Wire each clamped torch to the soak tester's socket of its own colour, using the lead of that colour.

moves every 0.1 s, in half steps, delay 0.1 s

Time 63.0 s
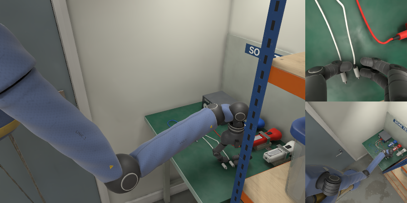C531 R581689430500600500599500490018t500479658i515519660m485520660e472637372

Rt500504500i500495500m500495500
Rt500503500i500495500m500495500
Rt500503500i500495500m500495500
Rt500503500i500495500m500495500
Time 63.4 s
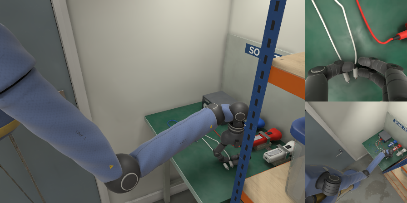C531 R582689430500600500599500490008t500484659i515513660m485514660e472637372

Rt500499500i500495500m500501500
Rt500498500i500495500
Ri500495500
Ri500495500
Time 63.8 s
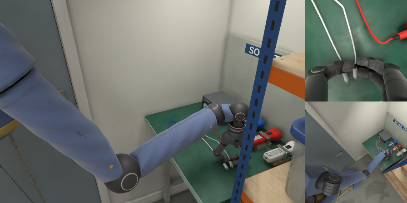C531 R582689430500600500599500490006t500483658i515508660m485514660e472637372

R496498498t500501500i500498500
Rt500507497i500496497m500495498
Rt500515492i500491493m500488494
Rt500521487i500485490m500483491
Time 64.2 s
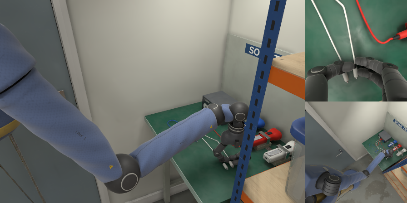C531 R582689430500600500599500490003t500485658i515505660m485513660e472637372

hold
Ri500485491m500484492
Rt500516490i500487492m500486493
Rt500513492i500490494m500489495
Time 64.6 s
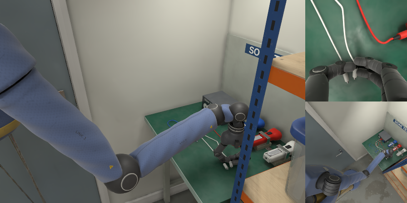C531 R582690430500600500599500490000t500487658i515504659m485511658e472637372

Rt500510495i500492496m500491497
Rt500509496i500494497m500493498
Rt500510495i500493496m500492497
Rt500512493i500491494m500490495
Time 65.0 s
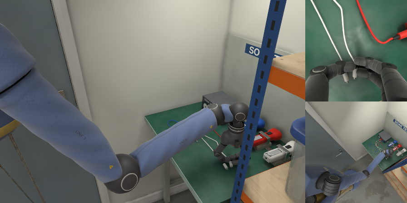C531 R582689430500600500599500490000t500487658i515504660m485512659e472637372

Rt500515491i500488493m500487494
R498486499t500517489i500486491m500485492
R498470499501496498500t500519487i500485490m500484491
R502448496502486494500t500517489i500487492m500486493
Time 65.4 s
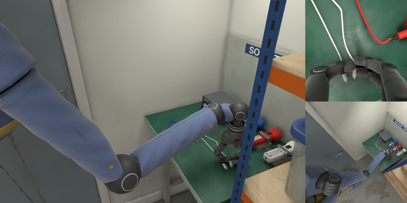C531 R582688430500600500600500490000t500487659i515503660m485511659e472637371

R503432493502472490500t500514491i500489493m500488494
R508434490502458484500t500511494i500492495m500491496
R513452488503444477500t500513492i500490494m500489495
R514472486501438477500t500515491i500489493m500487494
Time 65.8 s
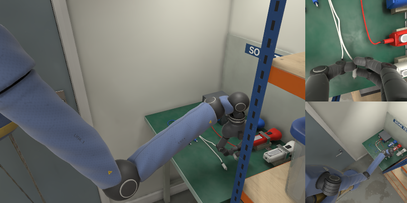C531 R584676429509600503598491515000t500487659i515503660m485511660e472638366

R514484486499438476500t500517489i500487492m500486493
R516492487495436476500t500519487i500485490m500484491
R516494487490436477500t500520485i500484489m500482490
R517494485488436482500
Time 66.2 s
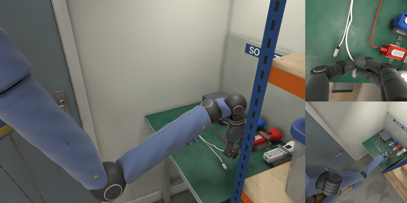C531 R588673426523597509578476558000t500488659i515503660m485511660e461643369

R519494486486436486500i500484489
R518496488483436493500
R520496489479436498500
R520496487479436504500
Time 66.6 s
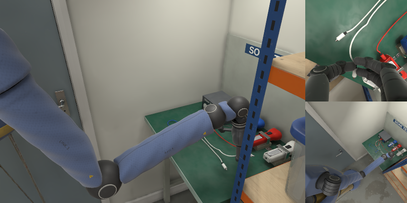C531 R592673423525596510539480590000t500488659i515503660m485511660e457644372

R520498487481438510500
R522502487481438514500
R521508491483438515500
R525516493488444514500
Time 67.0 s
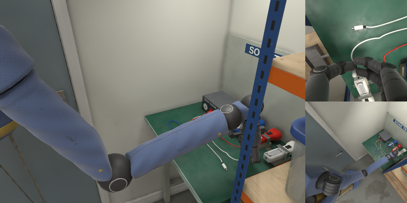C531 R597674421514599505494496600000t500488659i515503660m485511660e466640375

R528526496490452513500
R522530498494468510500
R517528500496484505500
R507518503499494502500
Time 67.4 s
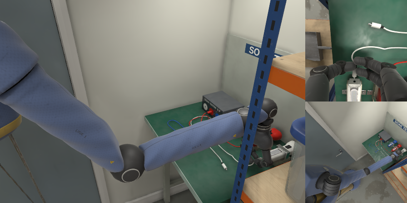C531 R603681420503600501464500593000t500488659i515503660m485511660e476634379

hold
Rt500520486m500483491
Rt500517489i500487492m500486493
Rt500514491i500489493m500488494
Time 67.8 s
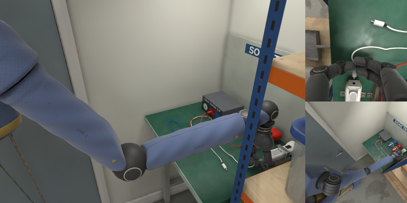C531 R603682420503600501463500593000t500488659i515503660m485511660e478633380

R502494501501498498500t500510494i500492495m500491496
R506492500501496498500
R508492501499494497500
R507494503498494499500
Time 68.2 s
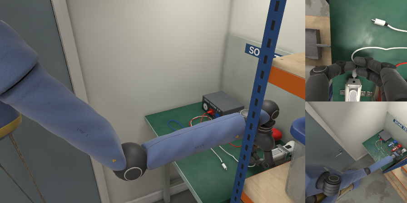C531 R605682421504600502461500592000t500487660i515503661m485511660e478633380

R507494503
R507494503
R507496503
R506496502
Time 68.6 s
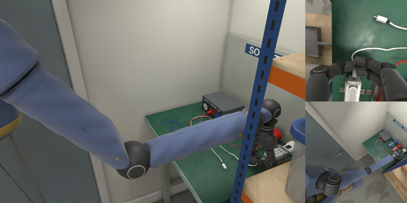C531 R607682421503600501459501591000t500487660i515503661m485511660e481631380

R506494502
R507494503t500512492i500491494m500490495
R509496506t500514491i500490493m500488494
R509496506t500516490i500488492m500487493
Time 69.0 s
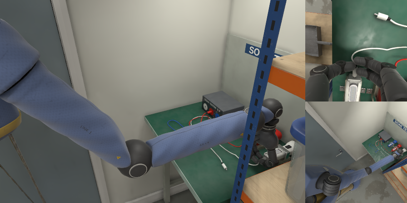C531 R608682422503600501459501591000t500487659i515503661m485511660e482630380

R511494505t500518488i500486491m500485492
R511496505t500516489i500488492m500486493
R511496505t500514491i500489493m500488494
R513496505t500512492i500491494m500490495
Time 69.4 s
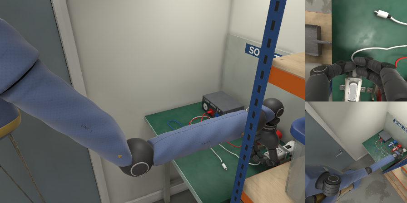C531 R609682422504600501459501591000t500488659i515503661m485511660e483629381

R517496507t500509494i500493495m500492496
R520496508t500507496i500495497m500494498
R498498499t500505497i500497498m500495498
hold
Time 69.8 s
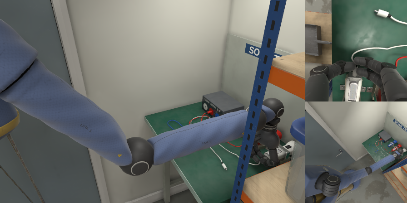C531 R610682422504600501459501591000t500487659i515504661m485511661e484628381

R500498500
hold
Ri500495497
Rt500506497
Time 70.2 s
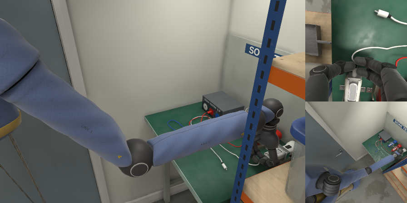C531 R609682422504600501459501591000t500487659i515504661m485511660e483629381

Rm500494498
R497494501t500507496i500494496
R496494500
R496496498t500508495m500493497
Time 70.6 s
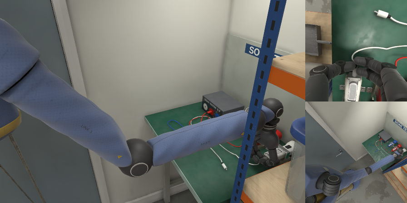C531 R609682422504600501459501591000t500486660i515504661m485511661e483629381

hold
Rt500509495i500493496
Rt500510494m500492496
Ri500492495
Rt500511494m500491496
R494496498
Rt500511493i500491494m500491495
